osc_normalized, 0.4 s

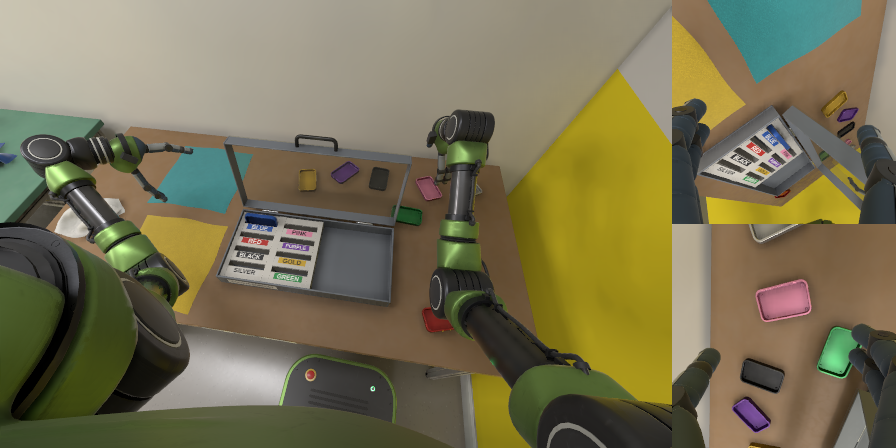R 732 -163 1011, 20 -7 -98, -94 -31 -17, 115, tips 0 -66 146, 12 66 146, -12 65 146. L 524 552 1033, 31 -45 -84, 78 -39 49, 126, tips 0 75 145, 12 -74 147, -12 -74 147. Base. Camera 102 15 1599, 52 10 -85, 19 -98 0

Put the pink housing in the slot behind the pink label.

[0.197, -0.102, -0.390, 0.223, 0.282, 0.127, -0.82, 0.000, 0.000, 0.000, 0.000, 0.000, 0.000, 0.000, 0.000, 0.000, 0.000, 0.000, 0.000, 0.000, 0.000, 0.000, -1.00, 0.000, 0.000, 0.000, 0.000, 0.000, 0.000, 0.000, 0.000, 0.000, 0.000, 0.000, 0.000]
